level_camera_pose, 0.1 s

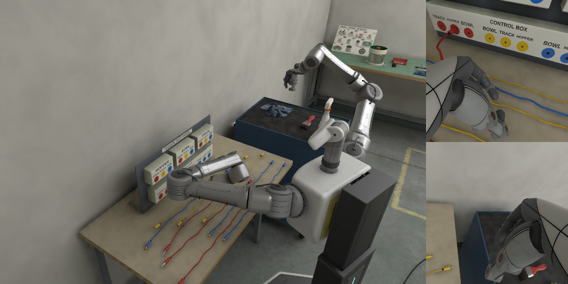R 417 709 1631, -16 99 -6, -33 0 94, 9, tips 17 32 122, 18 69 124, 6 47 80, -10 43 72. L 40 1095 1292, 9 80 59, 99 -13 3, 9, tips 17 -33 122, 18 -69 123, 7 -47 80, -11 -43 71. Base. Camera 1171, 0 54 84, 100 -1 0
R604677658484599494467500594009t500500500i500500500m500500500r500500500 L510774573509580559599487503009t500500500i500500500m500500500r500500500 B500500500

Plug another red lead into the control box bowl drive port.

L521776578516580557599489487009t500499500
